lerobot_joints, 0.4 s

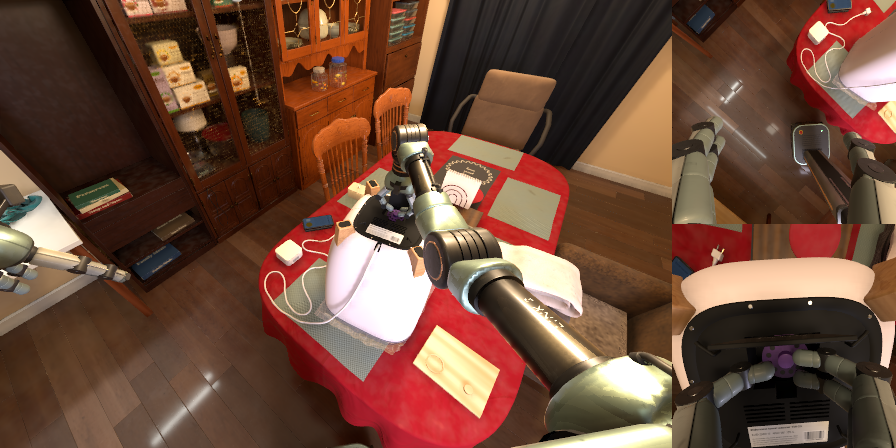R joints 61 2 44 -1 -105 124, 678 -265 398, -1 -3 -100, -58 -81 3, 17, tips 0 -18 129, 12 16 131, -12 16 131. L joints 20 92 130 98 -90 125, 405 364 591, 24 -7 -97, -10 -99 5, 126, tips 0 75 145, 12 -74 147, -12 -74 147. Torso joints 926. Base. Camera 135 -9 929, 69 -9 -71, -13 -99 0
{"right_j1.pos": 60.6, "right_j2.pos": 2.1, "right_j3.pos": 43.9, "right_j4.pos": -0.8, "right_j5.pos": -104.8, "right_j6.pos": 123.6, "right_grip.pos": 13, "right_thumb_x.pos": 0.0, "right_thumb_y.pos": -17.7, "right_thumb_z.pos": 129.1, "right_index_x.pos": 11.5, "right_index_y.pos": 16.3, "right_index_z.pos": 130.8, "right_middle_x.pos": -11.5, "right_middle_y.pos": 16.1, "right_middle_z.pos": 130.5, "left_j1.pos": 19.9, "left_j2.pos": 91.9, "left_j3.pos": 129.6, "left_j4.pos": 98.3, "left_j5.pos": -90.4, "left_j6.pos": 124.9, "left_grip.pos": 100, "left_thumb_x.pos": 0.0, "left_thumb_y.pos": 75.2, "left_thumb_z.pos": 145.4, "left_index_x.pos": 11.5, "left_index_y.pos": -74.1, "left_index_z.pos": 146.5, "left_middle_x.pos": -11.5, "left_middle_y.pos": -74.1, "left_middle_z.pos": 146.5, "t1.pos": 925.8, "forward.pos": 0.0, "left.pos": 0.0, "turn_left.pos": 0.0}

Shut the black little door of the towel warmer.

{"right_j1.pos": 57.9, "right_j2.pos": 1.1, "right_j3.pos": 54.6, "right_j4.pos": -4.4, "right_j5.pos": -106.1, "right_j6.pos": 120.2, "right_grip.pos": 9, "right_thumb_x.pos": 0.0, "right_thumb_y.pos": -14.6, "right_thumb_z.pos": 127.9, "right_index_x.pos": 11.5, "right_index_y.pos": 13.4, "right_index_z.pos": 129.6, "right_middle_x.pos": -11.5, "right_middle_y.pos": 13.3, "right_middle_z.pos": 129.4, "left_j1.pos": 20.1, "left_j2.pos": 91.5, "left_j3.pos": 129.6, "left_j4.pos": 98.1, "left_j5.pos": -90.8, "left_j6.pos": 125.0, "left_grip.pos": 100, "left_thumb_x.pos": 0.0, "left_thumb_y.pos": 75.2, "left_thumb_z.pos": 145.4, "left_index_x.pos": 11.5, "left_index_y.pos": -74.1, "left_index_z.pos": 146.5, "left_middle_x.pos": -11.5, "left_middle_y.pos": -74.1, "left_middle_z.pos": 146.5, "t1.pos": 925.8, "forward.pos": -0.1, "left.pos": 0.1, "turn_left.pos": 0.0}
